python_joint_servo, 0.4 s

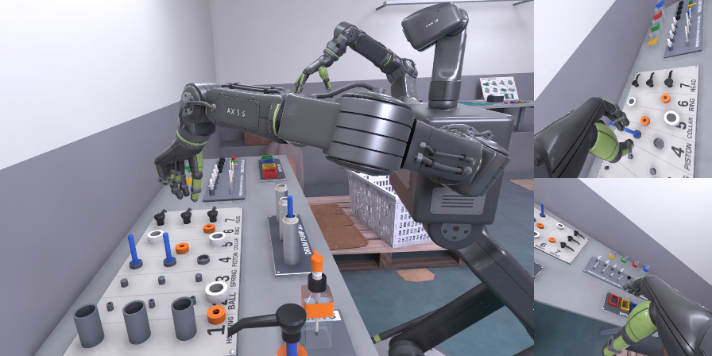R joints 21 118 23 113 117 -84 31, 328 -344 334, 0 0 -100, 100 0 0, 96, tips 15 -12 123, 21 106 124, 4 106 125, -13 107 122, -28 104 102. L joints 116 46 -107 81 105 -59 3, 589 221 174, 0 1 -100, -86 52 1, 24, tips 15 -28 124, 24 -66 125, 6 -66 125, -10 -40 66, -22 -39 60. Torso joints 341. Base. Camera 313 822 413, 16 -94 -31, -99 -15 -4
right.servo_j([0.362, 2.060, 0.400, 1.978, 2.033, -1.458, 0.548])
right.gripper.move(0.096)
right.move_thumb(0.015, -0.012, 0.123)
right.move_index(0.021, 0.106, 0.124)
right.move_middle(0.004, 0.106, 0.125)
right.move_ring(-0.013, 0.107, 0.122)
right.move_little(-0.028, 0.104, 0.102)
left.servo_j([2.024, 0.796, -1.861, 1.420, 1.832, -1.022, 0.056])
left.gripper.move(0.024)
left.move_thumb(0.015, -0.028, 0.124)
left.move_index(0.024, -0.066, 0.125)
left.move_middle(0.006, -0.066, 0.125)
left.move_ring(-0.010, -0.040, 0.066)
left.move_little(-0.022, -0.039, 0.060)
torso.move(0.341)
base.move(0.000, 0.000, 0.000)

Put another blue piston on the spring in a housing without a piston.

right.servo_j([0.363, 2.059, 0.400, 1.979, 2.033, -1.459, 0.549])
left.servo_j([1.830, 0.671, -1.843, 1.140, 1.870, -0.923, -0.130])
left.move_little(-0.021, -0.039, 0.060)
